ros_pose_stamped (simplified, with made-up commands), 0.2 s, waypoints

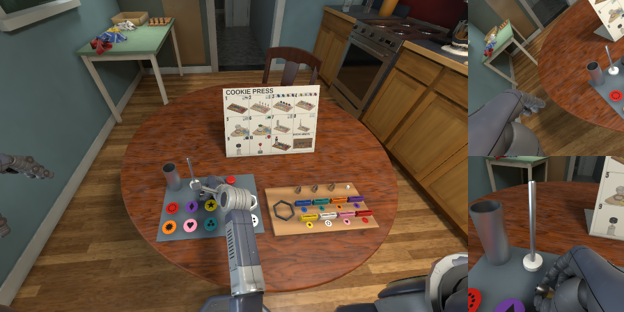R 493 81 782, 7 53 -85, 99 -10 2, 5, tips 15 33 124, 15 62 125, 6 44 71, -10 40 62, -21 39 56. L 322 370 1082, 0 0 -100, -100 0 0, 96, tips 15 12 123, 21 -106 124, 4 -106 125, -13 -107 122, -28 -104 102. Base. Camera 112 -4 1391, 68 -6 -73, -8 -100 0
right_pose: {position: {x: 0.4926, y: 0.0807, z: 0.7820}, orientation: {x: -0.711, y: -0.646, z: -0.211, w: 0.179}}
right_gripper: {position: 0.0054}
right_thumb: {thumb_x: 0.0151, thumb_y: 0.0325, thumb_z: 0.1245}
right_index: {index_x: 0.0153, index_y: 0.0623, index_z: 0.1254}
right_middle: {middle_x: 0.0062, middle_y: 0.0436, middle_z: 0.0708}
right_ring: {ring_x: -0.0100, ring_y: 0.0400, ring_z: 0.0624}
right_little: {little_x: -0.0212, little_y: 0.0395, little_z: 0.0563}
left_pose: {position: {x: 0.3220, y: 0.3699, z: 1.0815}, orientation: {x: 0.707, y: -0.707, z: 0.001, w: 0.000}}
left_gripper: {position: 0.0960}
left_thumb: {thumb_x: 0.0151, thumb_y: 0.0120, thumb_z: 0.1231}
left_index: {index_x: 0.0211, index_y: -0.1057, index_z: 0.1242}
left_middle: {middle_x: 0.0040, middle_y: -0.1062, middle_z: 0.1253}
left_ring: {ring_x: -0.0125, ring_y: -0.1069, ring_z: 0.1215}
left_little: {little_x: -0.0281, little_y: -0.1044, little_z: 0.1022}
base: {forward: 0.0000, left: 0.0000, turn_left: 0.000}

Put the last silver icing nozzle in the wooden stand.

right_pose: {position: {x: 0.4925, y: 0.0632, z: 0.8126}, orientation: {x: -0.713, y: -0.648, z: -0.206, w: 0.171}}
right_gripper: {position: 0.0000}
right_thumb: {thumb_x: 0.0149, thumb_y: 0.0364, thumb_z: 0.1235}
right_index: {index_x: 0.0157, index_y: 0.0588, index_z: 0.1246}
right_middle: {middle_x: 0.0062, middle_y: 0.0435, middle_z: 0.0685}
right_ring: {ring_x: -0.0100, ring_y: 0.0405, ring_z: 0.0612}
right_little: {little_x: -0.0214, little_y: 0.0404, little_z: 0.0548}
left_pose: {position: {x: 0.3220, y: 0.3700, z: 1.0816}, orientation: {x: 0.707, y: -0.707, z: 0.001, w: 0.000}}
base: {forward: 0.0000, left: -0.0001, turn_left: 0.000}
